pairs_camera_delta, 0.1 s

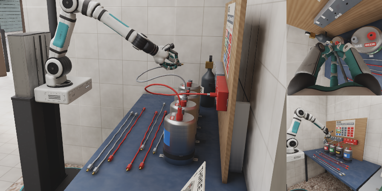R 180 -176 1525, 78 39 48, -57 75 33, 12, tips 0 -12 145, 12 -4 146, 9 13 146, -9 12 145, -12 -4 146. Base. Camera 635, 0 -96 -29

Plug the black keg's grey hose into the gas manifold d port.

position x=+42 y=+16 z=-44 rotation rx=+5.0 ry=+10.0 rz=+3.1 grip=-12 thumb thumb_x=+0 thumb_y=+8 thumb_z=-4 index index_x=-16 index_y=+5 index_z=-11 middle middle_x=-11 middle_y=-14 middle_z=-11 ring ring_x=+12 ring_y=-12 ring_z=-10 little little_x=+15 little_y=+7 little_z=-10
